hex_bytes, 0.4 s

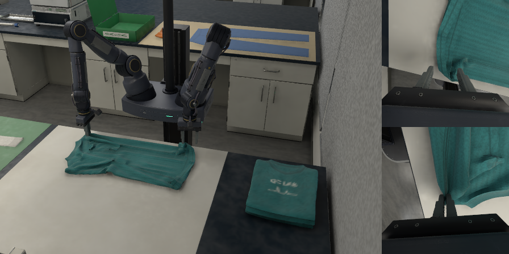R -537 1099 1693, 0 100 1, -26 1 -97, 4. L -1 1042 1537, 0 100 0, -100 0 6, 53. Base. Camera 1128, 0 53 85, 100 0 0

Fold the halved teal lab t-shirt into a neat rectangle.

800800800800800800FFF7978598038037FF99E83D800800800
